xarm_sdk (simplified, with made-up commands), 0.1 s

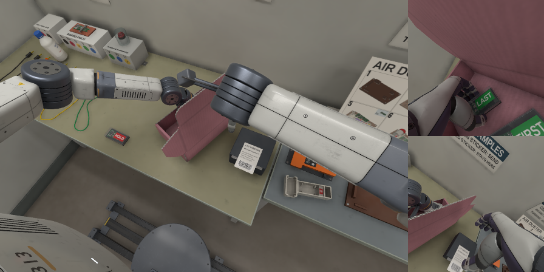R 517 -129 302, -1 4 -100, 100 2 -1, 82, tips 15 -2 124, 21 95 125, 4 96 125, -12 96 122, -28 96 106. L 618 32 20, 0 0 -100, -62 78 0, 42, tips 16 -15 125, 21 -73 126, 4 -72 126, -13 -71 122, -27 -68 109. Base. Camera 229 -204 734, 39 26 -88, 43 -90 -7
right.set_servo_cartesian([516.7, -129.0, 301.7, -179.3, -2.6, 91.2])
right.set_gripper_position(729)
right.move_thumb(15.2, -2.1, 124.3)
right.move_index(21.0, 94.9, 125.5)
right.move_middle(4.0, 95.7, 125.3)
right.move_ring(-12.5, 95.8, 121.7)
right.move_little(-28.1, 96.3, 105.9)
left.set_servo_cartesian([618.0, 32.1, 20.1, 180.0, 0.0, -141.3])
left.set_gripper_position(373)
left.move_thumb(16.1, -15.3, 124.6)
left.move_index(21.1, -72.9, 125.5)
left.move_middle(4.2, -72.1, 125.5)
left.move_ring(-12.8, -71.4, 121.7)
left.move_little(-27.1, -68.2, 109.1)
base.move(0.0, 0.0, 0.0)

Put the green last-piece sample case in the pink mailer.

right.set_servo_cartesian([549.7, -140.8, 295.2, -177.7, -10.1, 93.2])
right.set_gripper_position(548)
right.move_thumb(15.2, 9.9, 124.4)
right.move_index(21.0, 83.4, 125.5)
right.move_middle(4.0, 83.8, 125.4)
right.move_ring(-12.5, 84.6, 121.7)
right.move_little(-27.1, 84.1, 108.8)
left.set_servo_cartesian([618.0, 32.1, 25.0, 179.9, 0.0, -141.3])
left.set_gripper_position(455)
left.move_thumb(15.5, -9.4, 124.5)
left.move_index(21.1, -81.0, 125.5)
left.move_middle(4.2, -80.3, 125.5)
left.move_ring(-12.8, -80.5, 121.7)
left.move_little(-27.1, -78.8, 109.1)
base.move(0.0, -0.2, 0.0)
